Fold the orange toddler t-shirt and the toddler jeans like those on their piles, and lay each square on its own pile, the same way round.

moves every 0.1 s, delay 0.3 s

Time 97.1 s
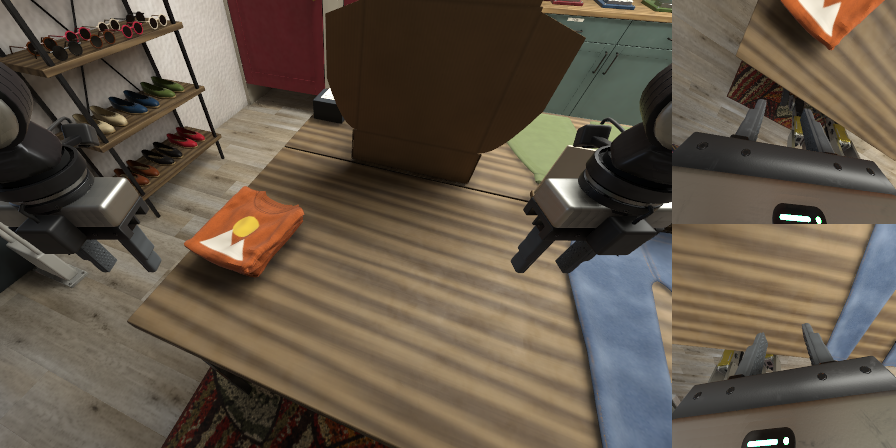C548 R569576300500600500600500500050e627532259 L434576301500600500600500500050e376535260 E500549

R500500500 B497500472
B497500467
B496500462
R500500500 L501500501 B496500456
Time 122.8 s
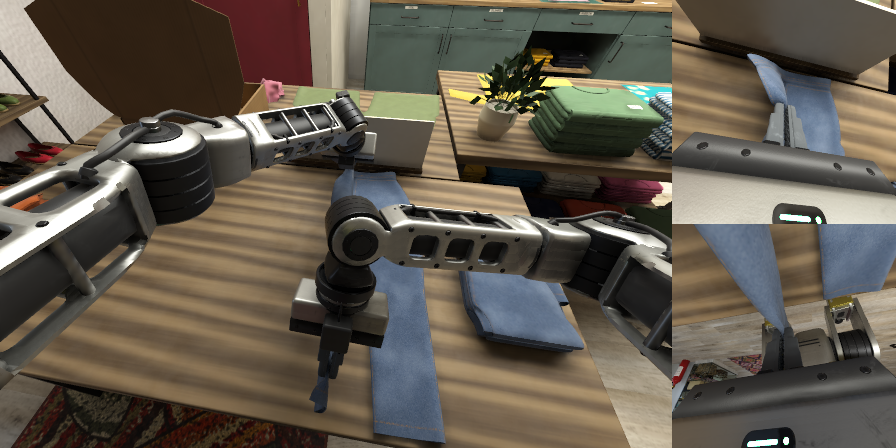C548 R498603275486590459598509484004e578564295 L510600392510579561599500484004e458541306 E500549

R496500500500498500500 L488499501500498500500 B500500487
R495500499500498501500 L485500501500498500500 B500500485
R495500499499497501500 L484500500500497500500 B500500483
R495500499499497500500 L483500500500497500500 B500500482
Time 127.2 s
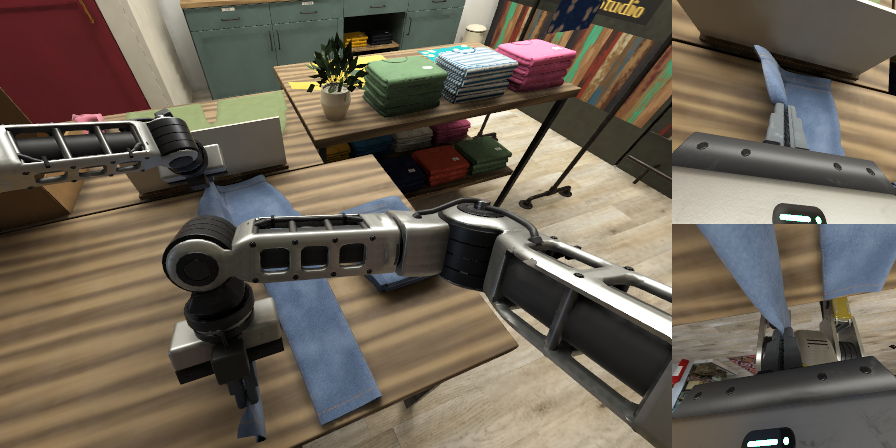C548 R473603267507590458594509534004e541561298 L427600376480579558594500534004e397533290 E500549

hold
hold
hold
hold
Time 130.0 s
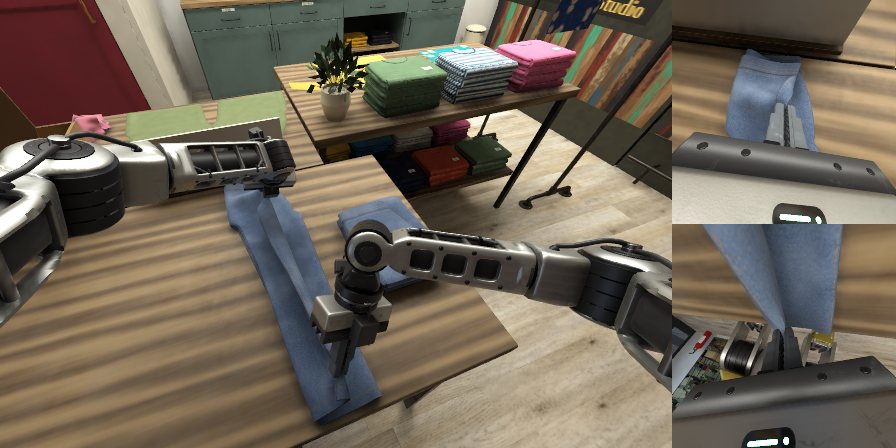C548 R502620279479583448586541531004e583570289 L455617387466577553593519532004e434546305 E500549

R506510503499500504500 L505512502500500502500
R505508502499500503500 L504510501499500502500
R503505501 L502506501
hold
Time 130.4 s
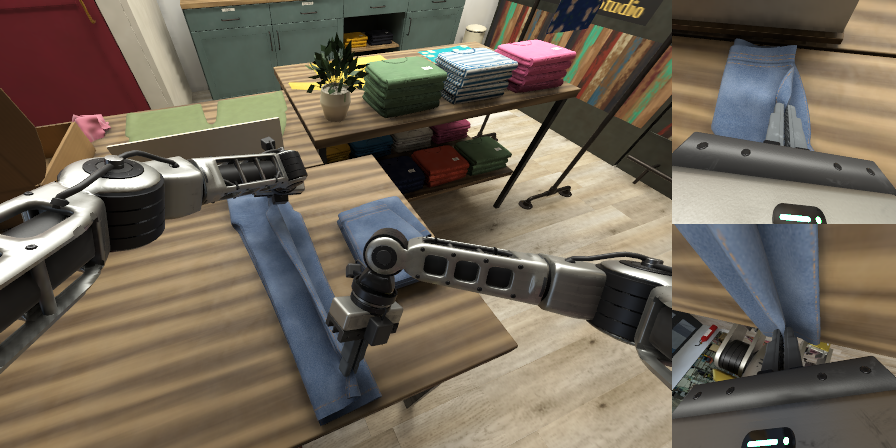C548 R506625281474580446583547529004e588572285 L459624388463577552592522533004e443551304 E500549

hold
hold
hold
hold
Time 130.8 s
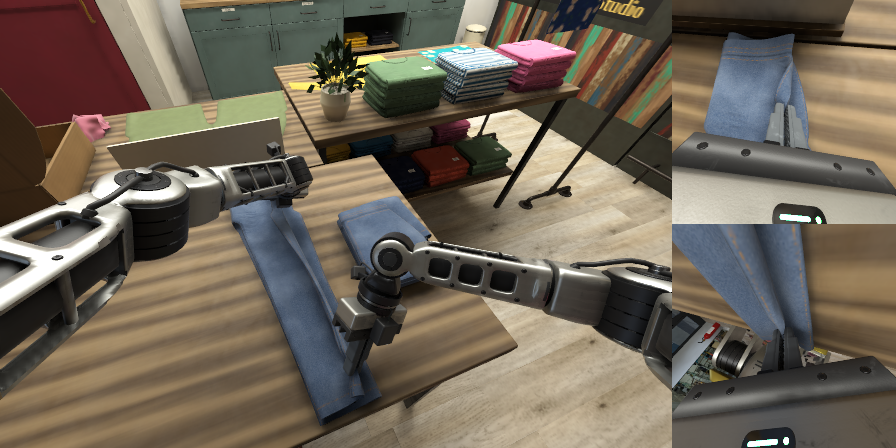C548 R508628281472578445582550529004e589572284 L460627388462577552592524532004e448553304 E500549

hold
R500499500501500499524 L500500500500500500524
R501499500501500498500 L501500500501500499500
R502499500501500496500 L502499501501500498500
R503499501502500495500 L503499501501500497500
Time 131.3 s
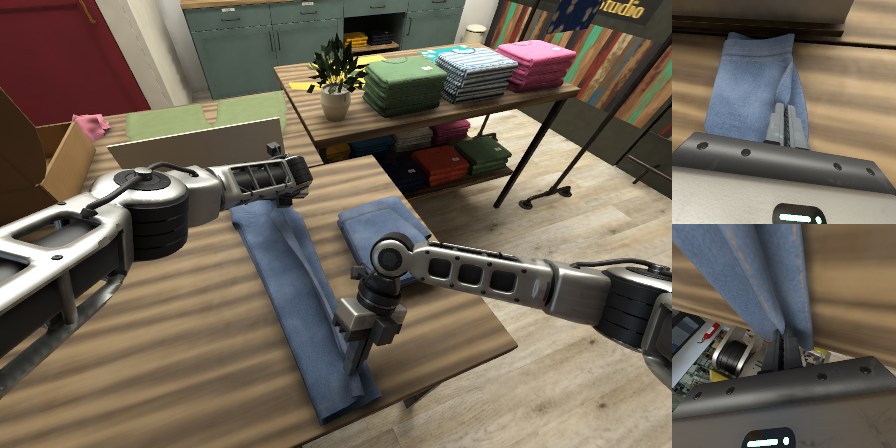C548 R508628281472579445582550529009e589572284 L460627388462577552592524532004e448553304 E500549

R504499502502500495500 L504500501501500497500
R505500502502500494500 L505500502501500497500
R507500502502500493500 L507500502501500496500
R509500503503500493500 L508500503502500495500
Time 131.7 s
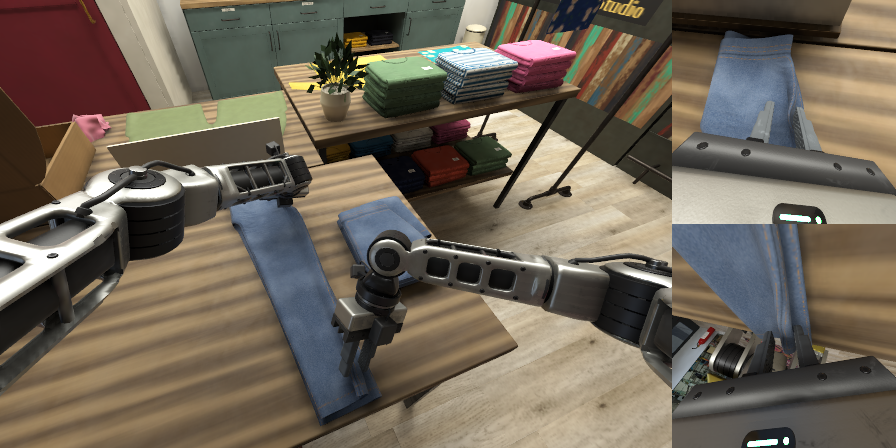C548 R509627282477582447585544530028e588571285 L461626389464577553592521533028e447553304 E500549

R513500505503500492500 L511500504502500494500
R517500506503500492500 L515500504502500494500
R517500506503500492500 L516500504502500494500
R516500505503500492500 L515500504502500494500
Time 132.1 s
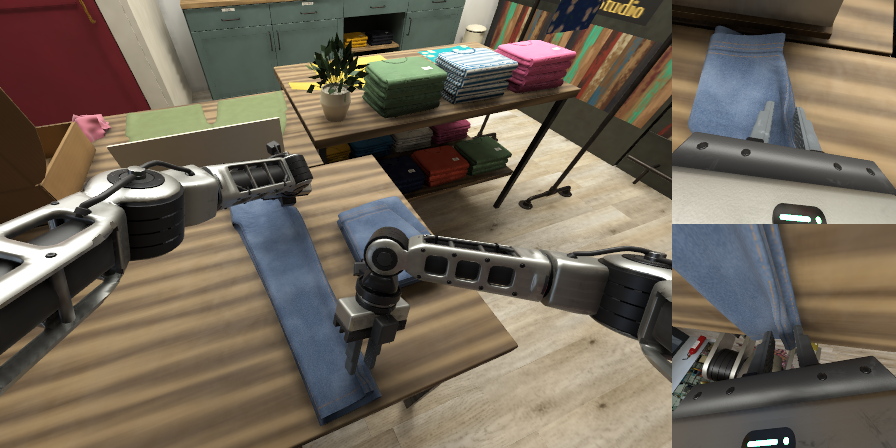C548 R512627283485585450589534531028e588570287 L464626390469578554593514533028e447553304 E500549

R512498505503500494500 L510498502502500495500
R510494505504500496500 L508495500
R508489505504500498500 L506489498501500498500e491490505
R506485504504501499500e507489504 L507485496
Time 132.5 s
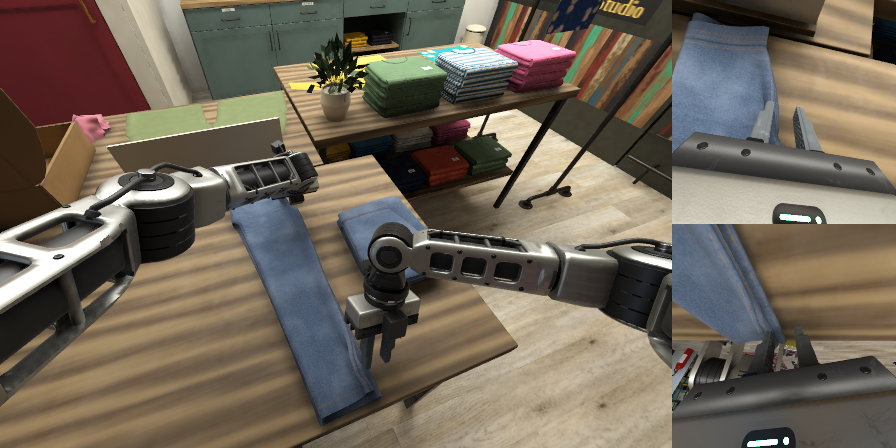C548 R518627285494588454592523533028e589567288 L469626391475579556594506534028e450554303 E500549

R504483504504501499500 L504483495500500499500
R503482504503500498500 L504483494500500499500
R501483504502500499500 L503485495
R500486503502500499500 L502488496500500499500
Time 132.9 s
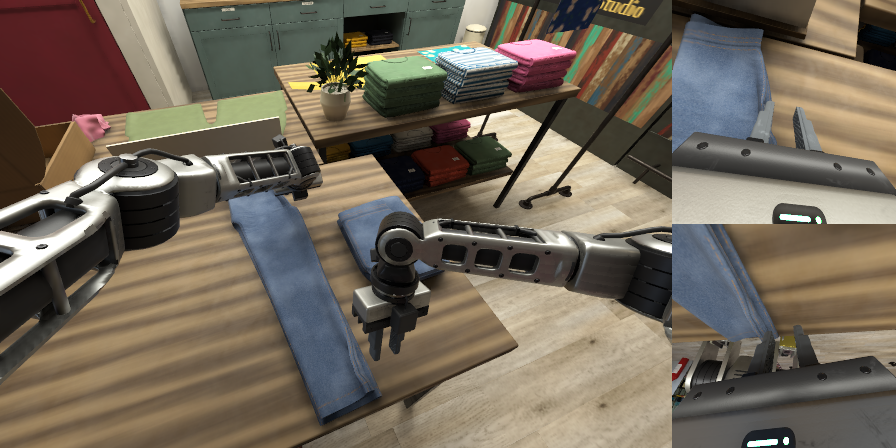C548 R522621287498592460593517533028e592563289 L473621390478579558594502533028e446550305 E500549

R501492501 L501493498
L500498499
hold
hold
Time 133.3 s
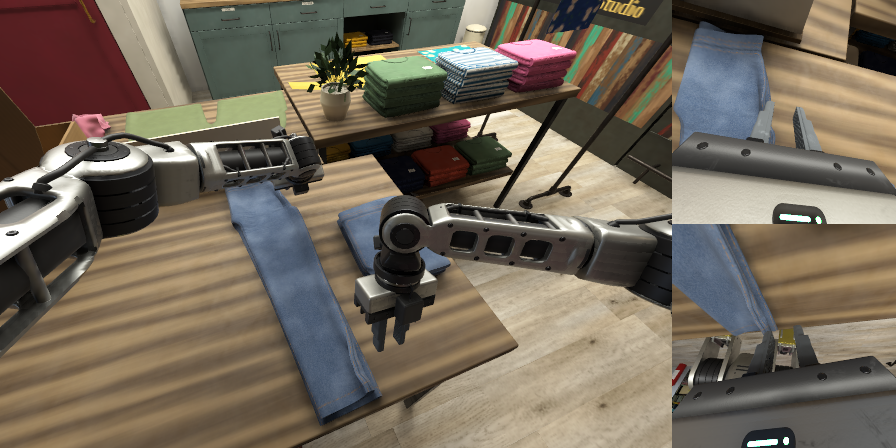C548 R523615289499593463593514533028e593560290 L474615388479579558594500533028e441546306 E500549

R501496502502499501538 L499495497500501500540
R503491503505497501500 L497490494500502500540
R504488503506495501500 L496486493500502500540
R505488503506494501500 L496486492500502500540
R506487504506494501500 L495485491500502500534
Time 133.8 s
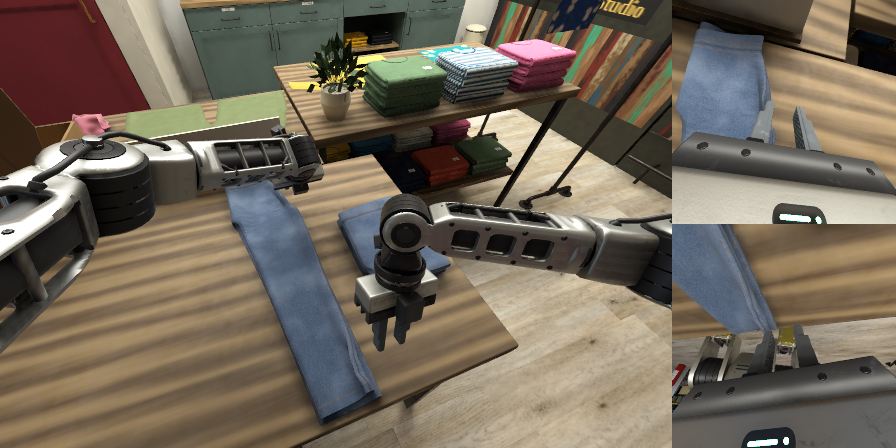C548 R523614289499593464593514534033e593559290 L474614388480579558594500533036e440545306 E500549

R506486505507494501500 L494484490500503500500e481486499
R506486506508494501500 L494484488500503500500
R507486506508494501500 L493485487500503500500
R508486506508493501500 L492485487500503500500
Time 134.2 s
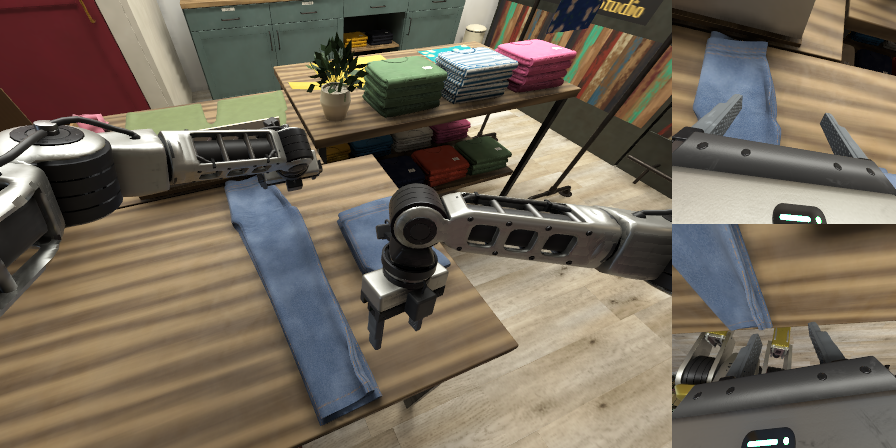C548 R525608290500596473590512543066e596556291 L472608384482579559595500530110e432541306 E500549

R508486506508493501500 L491484486500503500500
R508487506508493501500 L491484485500503500500
R509488507508492501500 L490486483500503500500
R510488508508492502500 L490487483500503500500
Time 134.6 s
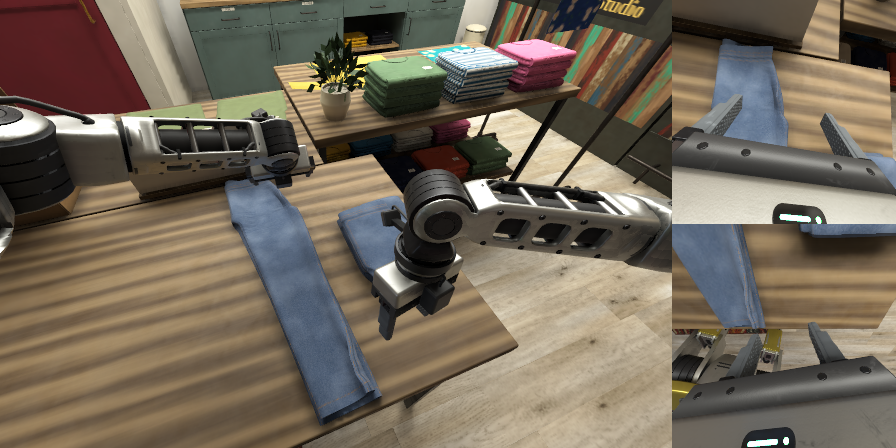C548 R528602293501599485585507553066e599551290 L469601379484579560597500525110e423536304 E500549

R510489508508491504500 L490488482499503500500e480488491
R510490508506489506500 L489489481499504500500
R511490509505487508500 L488488480500505500500
R511490509505486509500 L486488479500505500500
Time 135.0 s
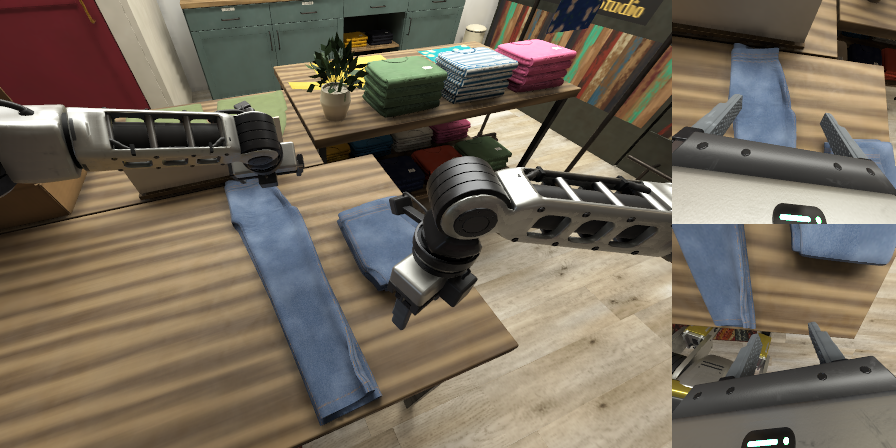C548 R532597296499600497578502563066e604547288 L465594371487578561598500521110e413532301 E500549

R512491509504486509500 L486489478500505500500
R512492510504486509500 L486490478500505500500
R512492510504486509500 L486490477500504500500
R513492510504486509500 L485491477499504500500
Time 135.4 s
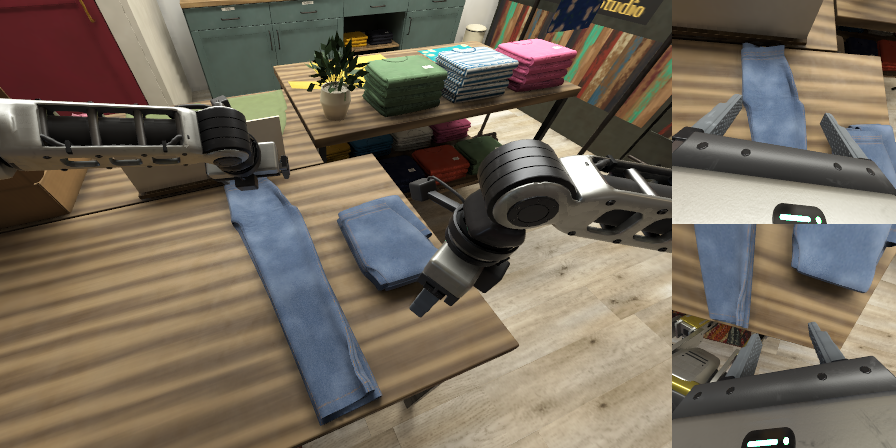C548 R537592300488599505565504576066e613543280 L460588363492579561599500514110e403527295 E500549

R513492510504486509500 L484491477499505500500e479492478
R512493510504487509500 L484492476500505500500
R512494511504488509500 L484493475500504500500
R513495511504488508500 L484494476500504500500
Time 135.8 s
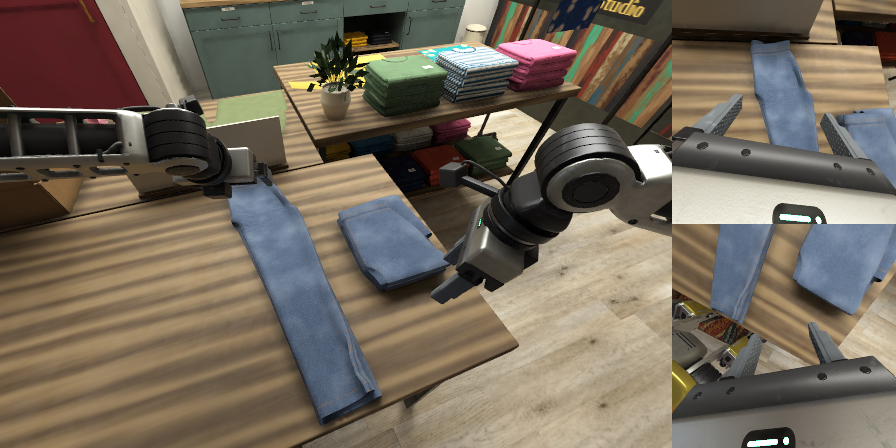C548 R542588304473596507546507588066e622540268 L453584353496579561600500507110e393525286 E500549

R513495511505488508500 L484494477500504500500
R512496510504488508500 L485495477500504501500
R512496509503489507500 L485496477500504501500
R511497509503490506500 L485497479499503500500
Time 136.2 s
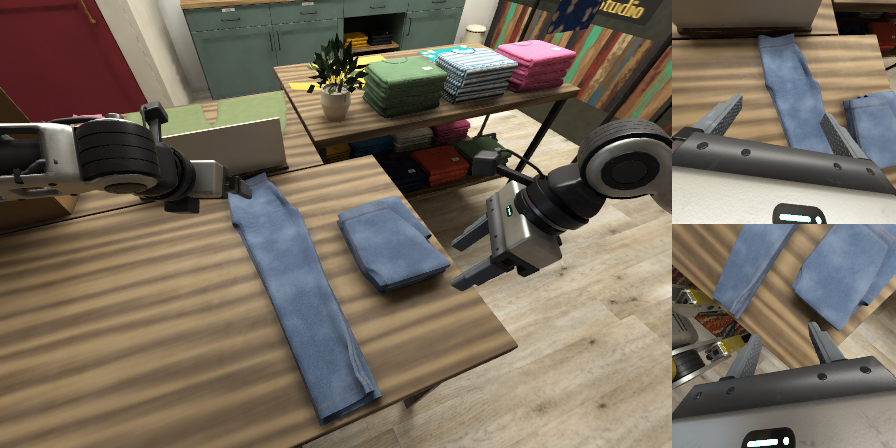C548 R548586309459591506528506596066e626537260 L446582342501579562600499500110e383525275 E500549

R510498509503490506500 L486497480499503500500
R510498508503491506500 L487497481500503500500
R509499507503492505500 L489498483500502500500
R505499504502495503500 L493499490500501500500
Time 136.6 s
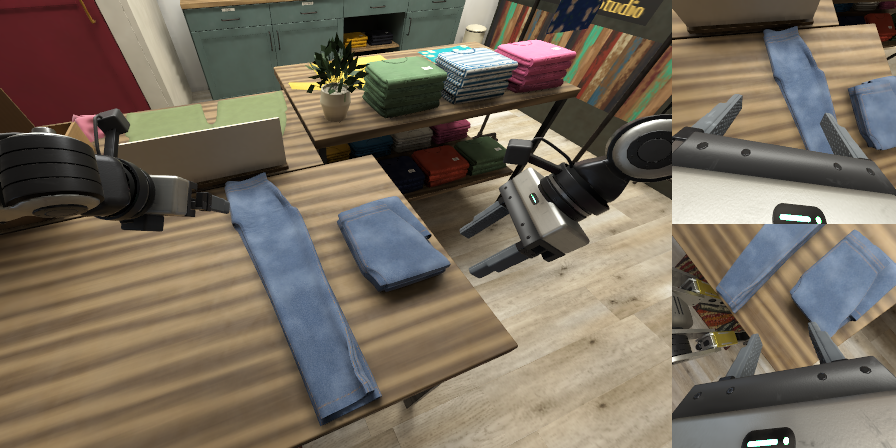C548 R553584313449586503511503599066e627536256 L440580332504579561600500494110e377525262 E500549

hold
hold
hold
R500500500
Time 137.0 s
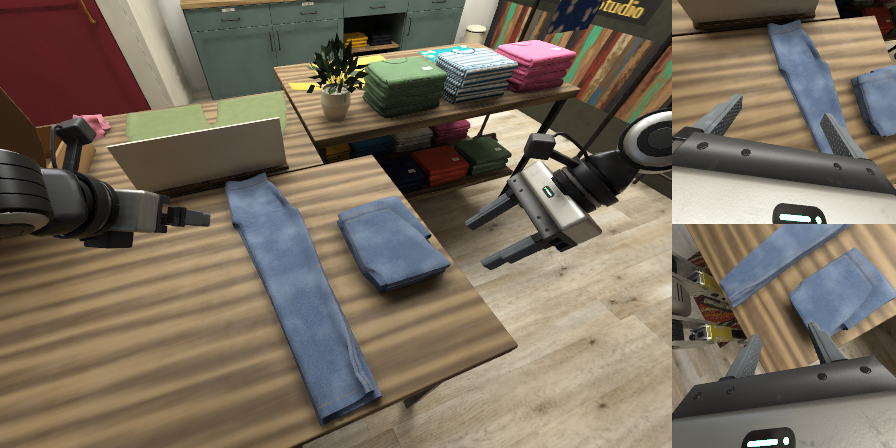C548 R556584316443582500500500600066e628537255 L435579325506579561600500491110e373526251 E500549

L500500501500501500500
L501499504502503501500
L501497509504506502500
L502495513506508503500
L503493518508511503500
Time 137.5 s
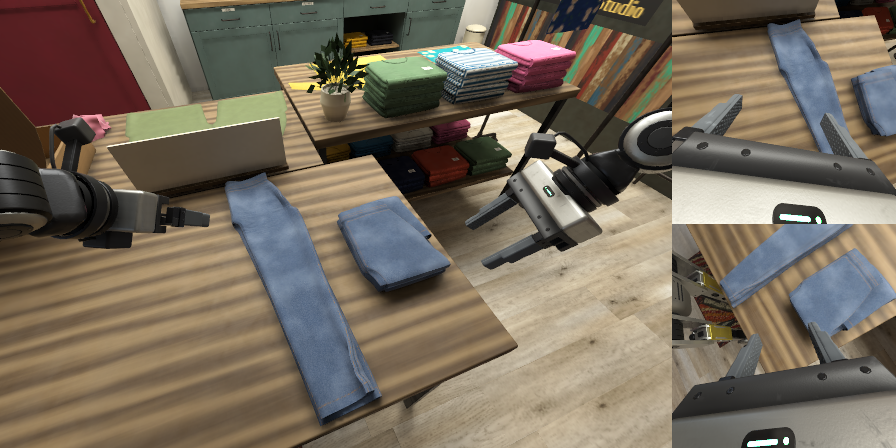C548 R556584316442582500500500600066e627537255 L435579326506579561600500490110e373526251 E500549

L503491522511514505500
L502488524514516507500
L502486526516519510500
L502484527518521512500
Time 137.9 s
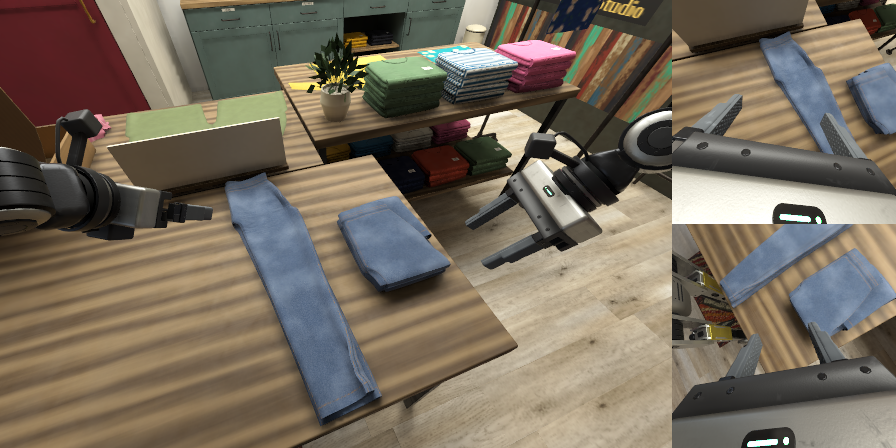C548 R556584316443582500500500600066e627537255 L436577331511574567598505479110e373527251 E500549

L502483527520522515500
L501482526523523518500
L501481523525524521500e500505498
Re500499500 L500482520526525523500e499507498
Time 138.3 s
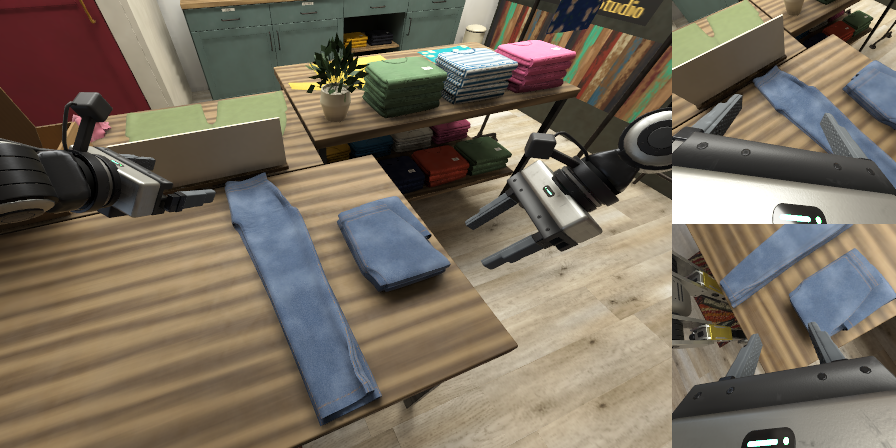C548 R556584316443582500500500600066e627537255 L437571342522559578586526456110e373527251 E500549

L500482516528525526500
L500485511530525529500
L500489506531526531500
L500493501531526532500
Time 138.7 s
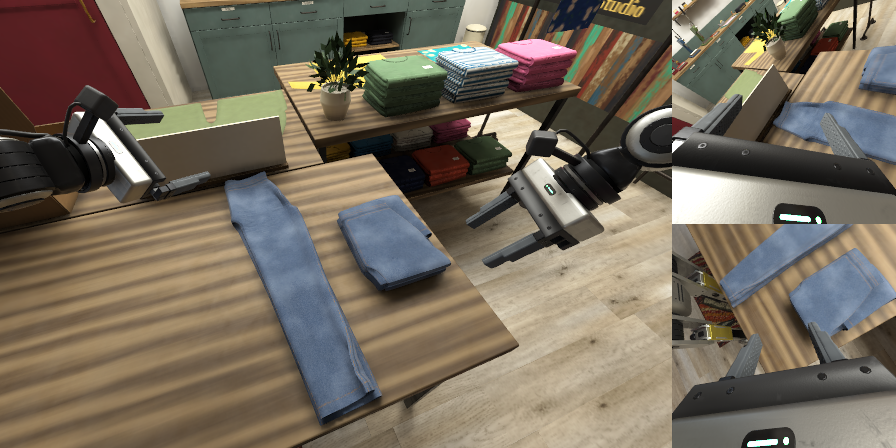C548 R556583316443582500500500600066e628536255 L438563352535541585559561447110e373528251 E500549

L499498495532526532500e500506499
L498504490532526532500e500503499
L496507486532526532500
L495514481531526531500
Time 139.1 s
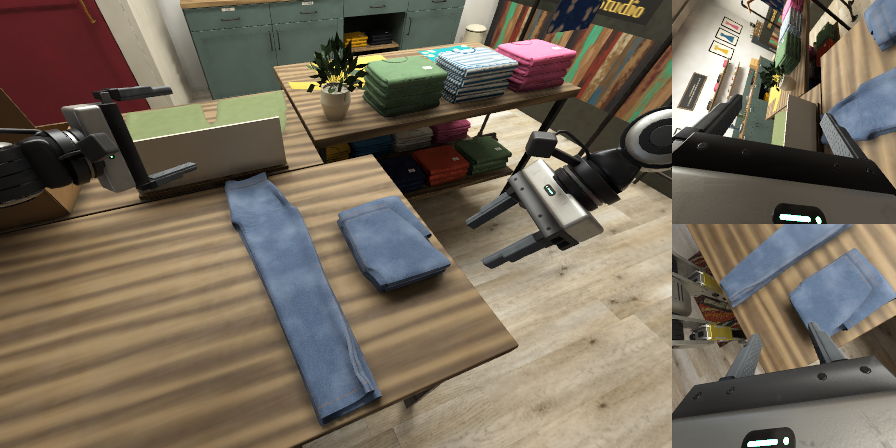C548 R556583316443582500500500600066e628536255 L437558356556521580498597476110e373530250 E500549

L493519477529526529500
L490521474528526527500
L487523471526527524500
L485525470523526521500
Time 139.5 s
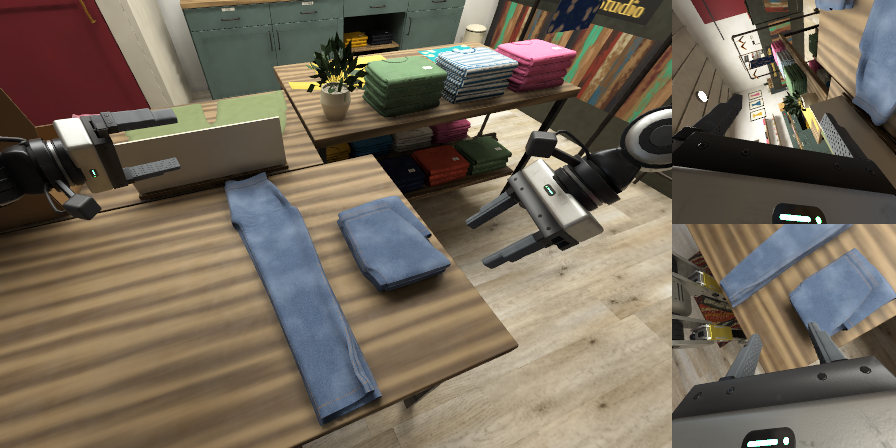C548 R556583316443582500500500600066e628536255 L436560351574518565457587524110e373531249 E500549

L484524470521525519500
L483522469518524516500
L482521470515523513500
L482519472513521511500
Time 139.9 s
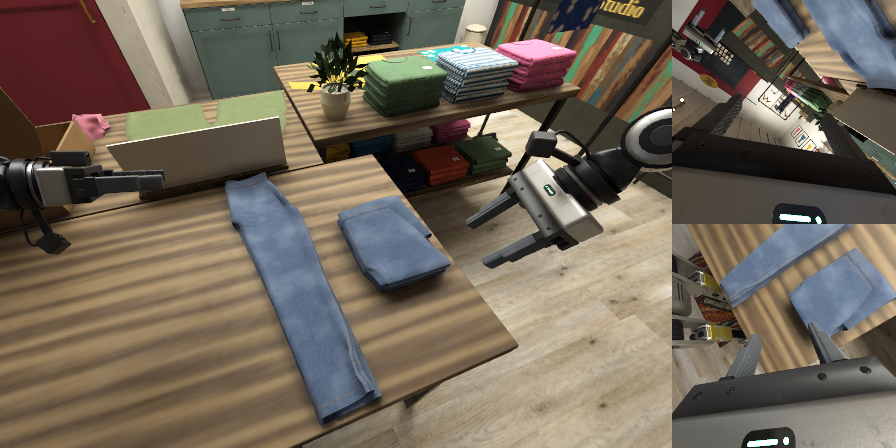C548 R556583316443582500500500600066e628536255 L430571338587529539452543576110e373532249 E500549

L483516474511519509500
L485513477509517506500
L487510481507514504500
L489508485505511503500
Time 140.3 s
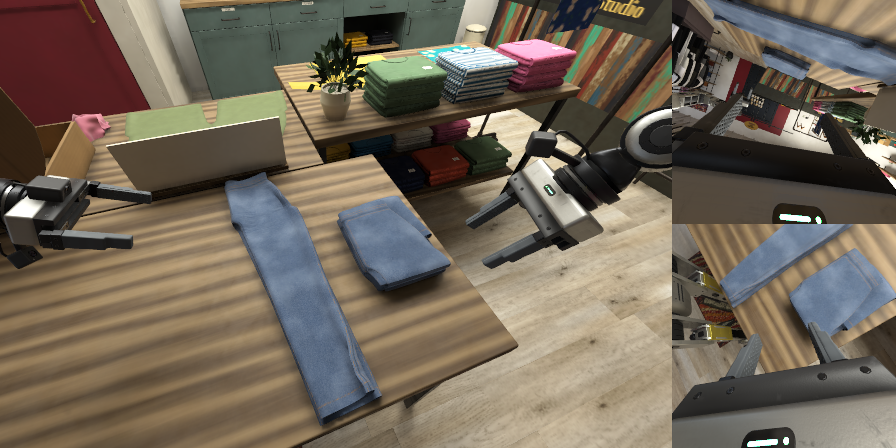C548 R556583316443582500500500600066e628536255 L422580325590540517476514596110e373532248 E500549

L492505489503507503500
L496503494501504502500
L499501497
L500500500500501500500
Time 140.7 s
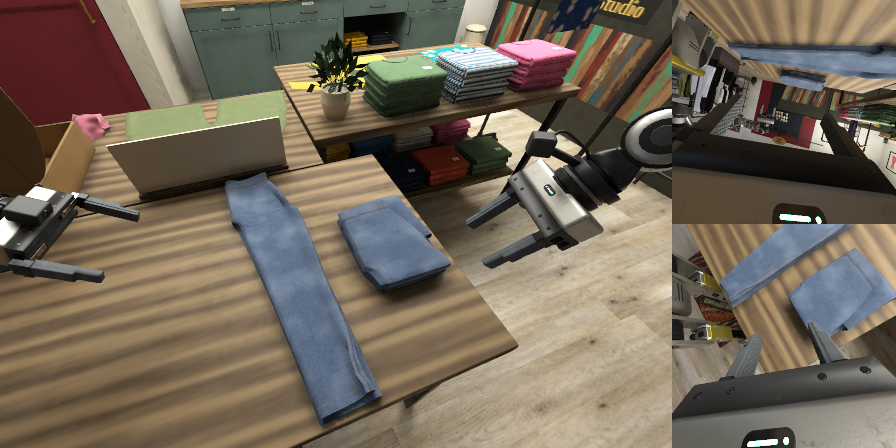C548 R556583316443582500500500600066e628536255 L416585316589546503496501600110e373533248 E500549

hold
hold
L500500500
B500500497
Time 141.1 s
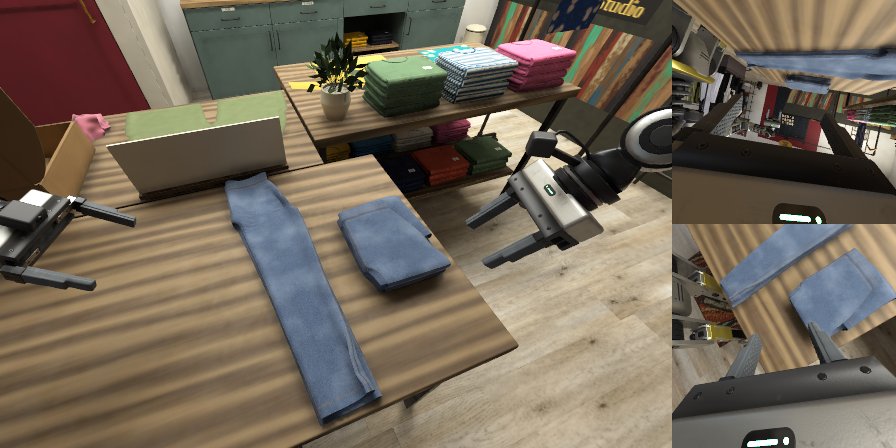C548 R556583316443582500500500600066e628536255 L415586314588547500500500600110e373533248 E500549

B499500490
B497500481
B496500473
R501500499 B495500465
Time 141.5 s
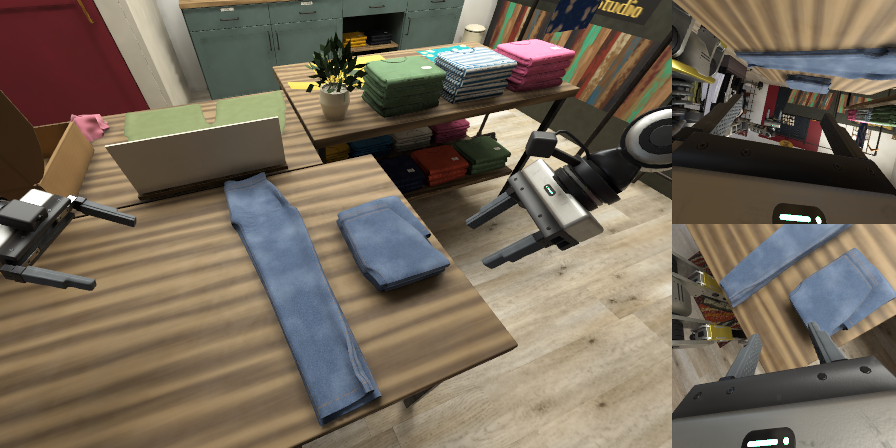C548 R556583316443582500500500600066e628536256 L415586315588547500500500600110e373533248 E500549

B494500458
L501500501 B494500450
B493501444
B492501438
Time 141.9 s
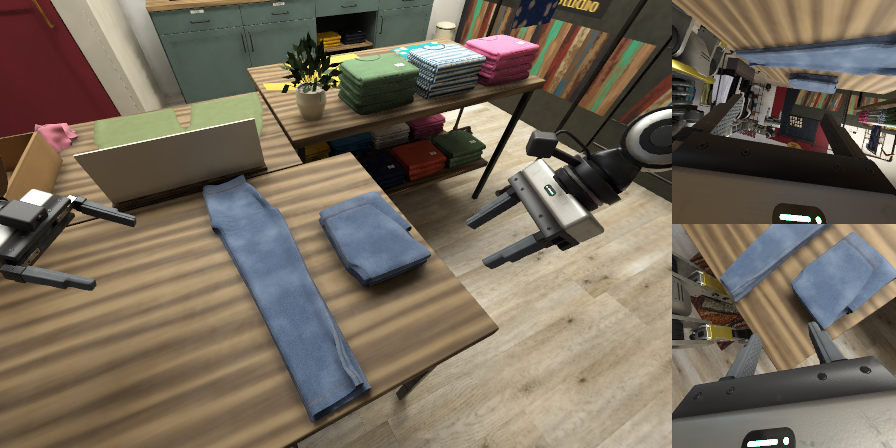C548 R557583316443582500500500600066e627536258 L415586315588547500500500600110e372533246 E500549

R500500500 B491501433
B490500428
R501500500 L501500500 B490500424
R501500499500501500500 B490501421
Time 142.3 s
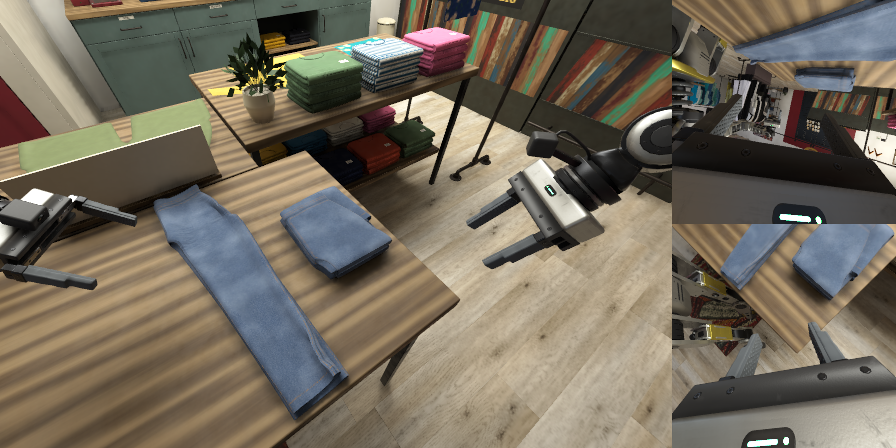C548 R557583316443582500500500600066e627536259 L415586315588547499500500600110e372533246 E500549

B489501419
B489501418
B489501417
B489501417
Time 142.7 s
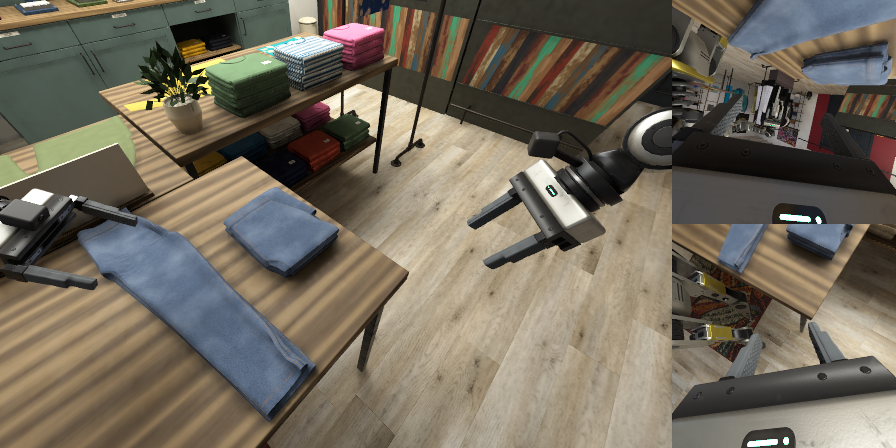C548 R557583316442582501501500600066e627536259 L416586315588547499500500600110e372533245 E500549

B489501419
B490501422
B490500425
B491500428
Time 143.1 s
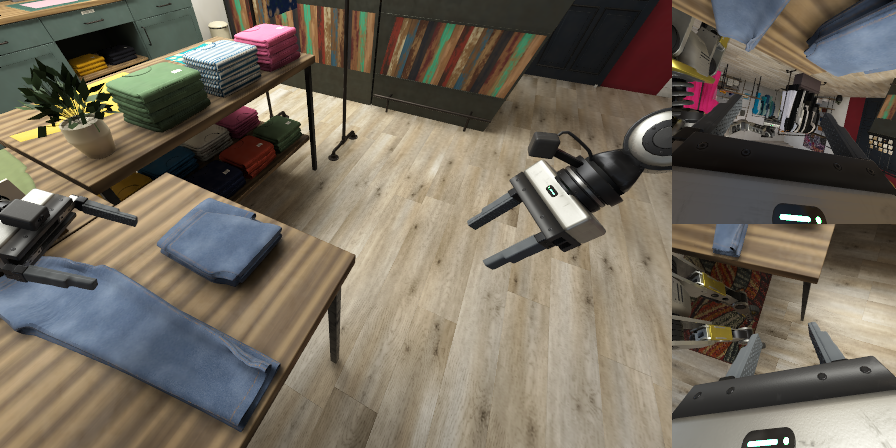C548 R557583315442582501501500600066e627536259 L416586315588547499500500600110e372533245 E500549

B491501433
B492501439
B493500445
R499500501 B494500451
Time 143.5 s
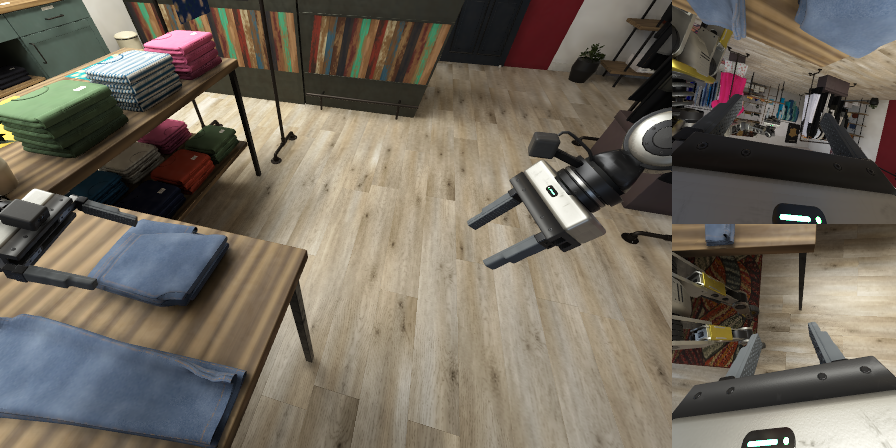C548 R557583316442582501501500600066e627536258 L416586315588547499500500600110e372533246 E500549

L500500500 B494500458
B495500466
R499500500500499500500 L499500499 B496500474
L499500500 B498500482
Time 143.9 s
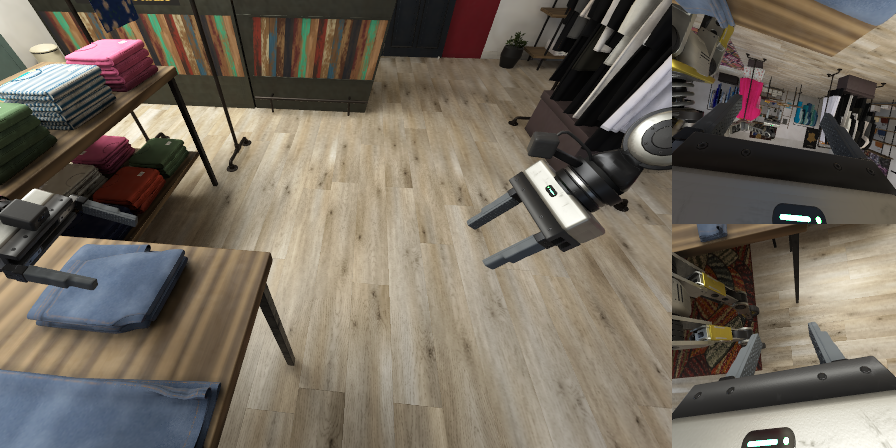C548 R557583316442582501501500600066e627536257 L416586315588547499500500600110e372533247 E500549

L499500500 B499500491
B503500497
B513500500
B527500501
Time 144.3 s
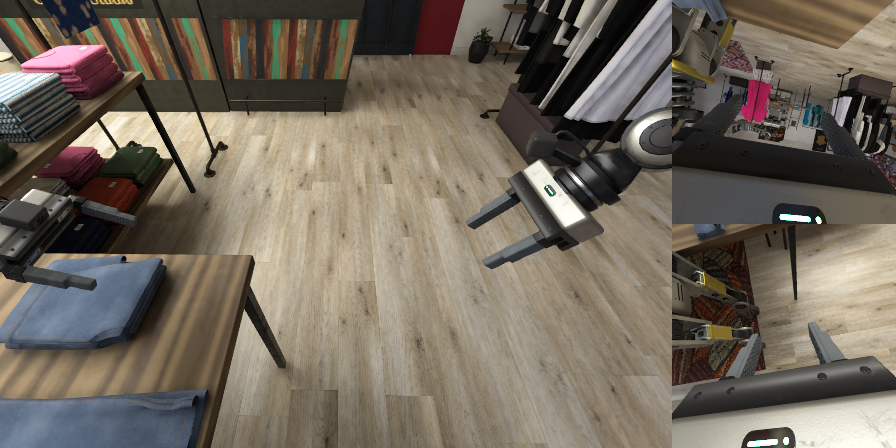C548 R556583316442582500500500600066e627536256 L415586315588547500500500600110e373533248 E500549

B541500500
B551500500
B558500500
B561500500
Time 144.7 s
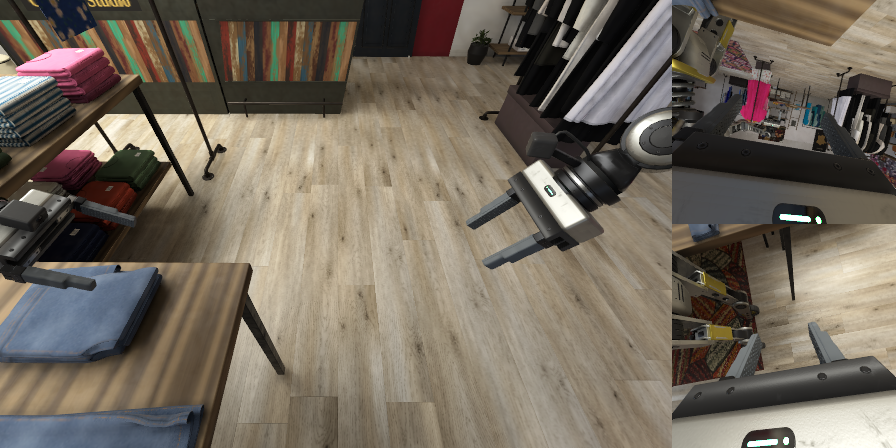C548 R556583316442582500500500600066e628536256 L415586315588547500500500600110e373533249 E500549

B560500500
B555500500
B547500500
B536500500
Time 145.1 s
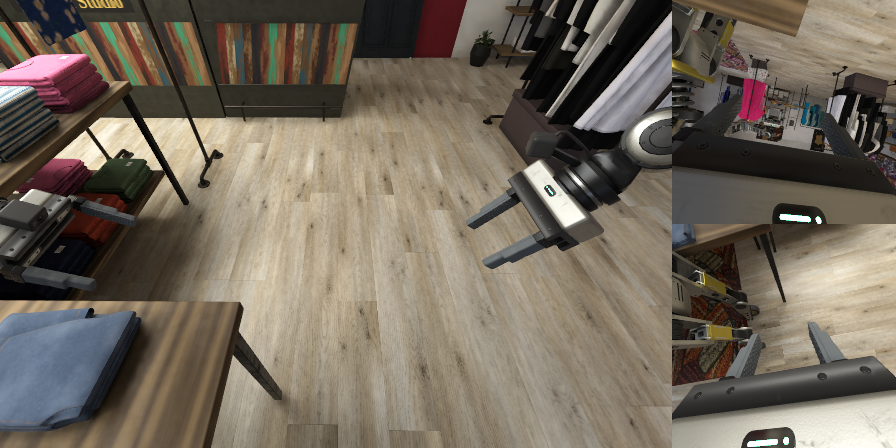C548 R557583316442582500500500600066e628536252 L415586315588547500500500600110e373533245 E500549

B523500500
B509500501
B501500508
B500500521
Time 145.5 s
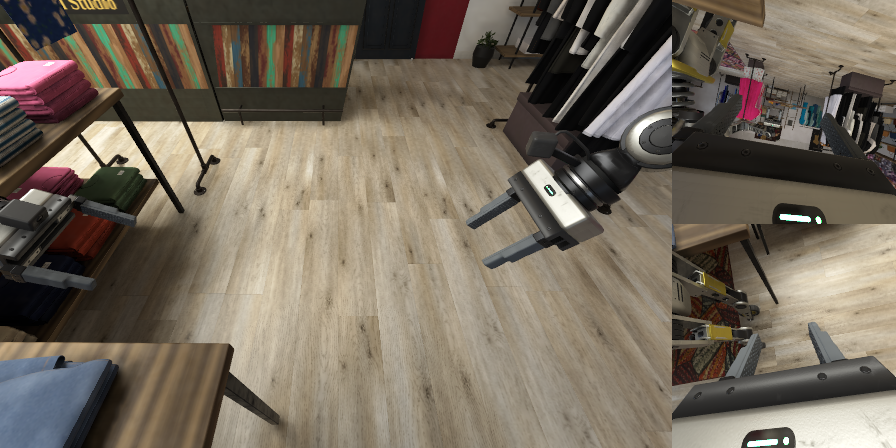C548 R557584316442582500500500600066e628536255 L415586314588547499500501600110e373533248 E500549

R499500500 L499500499 B502500537
B504500551
R498500501 B505501561
L499500499 B506501567
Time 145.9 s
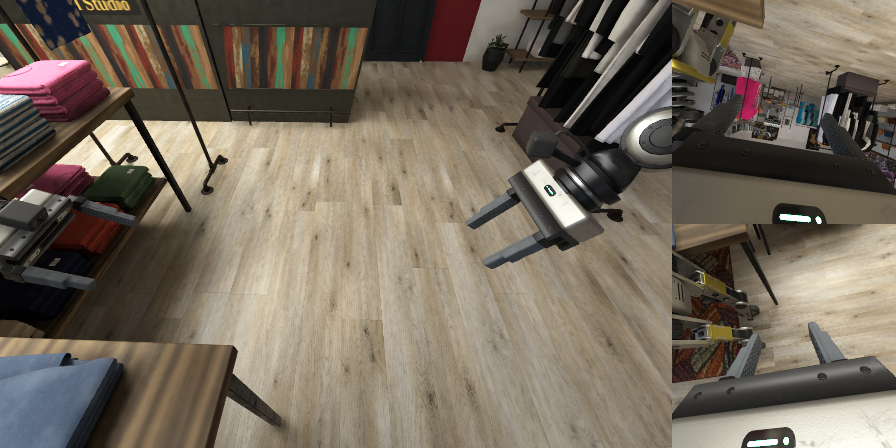C548 R556583316442582500500500600066e628536254 L415586315588547500500500600110e373533250 E500549

B506500571
L499500500500499500500 B505500570
B505500566
B504500558
